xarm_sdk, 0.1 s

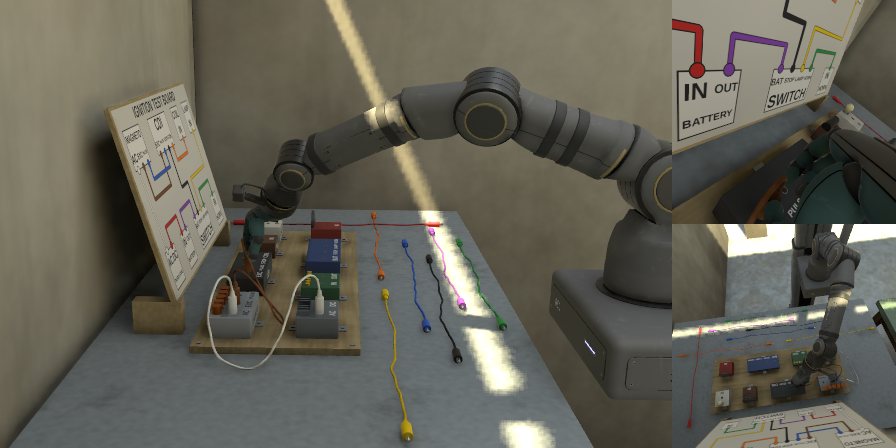R 665 -220 77, 25 7 -96, 29 -96 1, 9, tips 15 24 91, 14 55 92, 6 37 62. Base. Camera 500 1036 470, 1 -97 -26, -100 -1 1
arm.set_servo_cartesian([664.6, -220.0, 77.3, 179.4, -15.2, 16.8])
arm.set_gripper_position(100)
arm.move_thumb(15.0, 23.8, 90.9)
arm.move_index(14.5, 54.9, 91.8)
arm.move_middle(5.7, 36.9, 61.9)
base.move(0.0, 0.0, 0.0)

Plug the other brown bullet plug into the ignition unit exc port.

arm.set_servo_cartesian([663.4, -220.4, 78.7, 179.8, -13.0, 17.7])
arm.set_gripper_position(98)
arm.move_thumb(14.9, 23.9, 90.9)
arm.move_index(14.4, 54.9, 91.7)
arm.move_middle(5.7, 36.9, 62.0)
base.move(0.0, 0.1, 0.0)
